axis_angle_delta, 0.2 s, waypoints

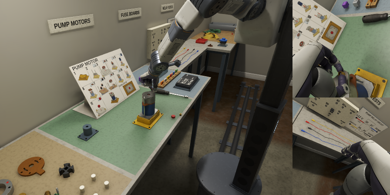R 305 -470 496, 0 0 -100, 100 0 0, 96, tips 15 -12 123, 21 106 124, 4 106 125, -13 107 122, -28 104 102. L 343 480 146, 0 0 -100, -91 41 0, 0, tips 18 -35 106, 19 -55 108, 6 -45 63, -10 -42 56, -22 -42 51. Camera -265 1165 608, 60 -64 -48, -73 -69 0

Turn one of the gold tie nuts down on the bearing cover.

right position: 0.0 0.0 0.0
left position: 0.1 -0.1 -0.1; rotation: -0.02 0.02 -1.00 21.0; gripper: 0.0; thumb: 0.1 -1.4 -0.8; index: 0.3 1.5 -1.0; middle: 0.0 0.0 0.0; ring: 0.0 0.0 0.0; little: 0.0 0.0 0.0
